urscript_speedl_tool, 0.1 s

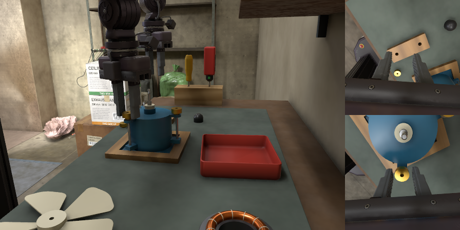R -103 165 588, 1 100 0, 81 -1 -59, 33. L -56 117 883, 1 100 0, 73 -1 -68, 36. Base. Camera 1131, -1 29 96, 100 3 0

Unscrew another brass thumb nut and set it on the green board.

speedl(in_tool([0.000, 0.000, 0.000, 0.00, 0.02, 0.91]), a=5) # right
rq_move(255) # right
speedl(in_tool([0.000, 0.000, 0.000, 0.00, 0.00, 0.00]), a=5) # left
rq_move(170) # left
set_base([0.000, 0.000, 0.00])
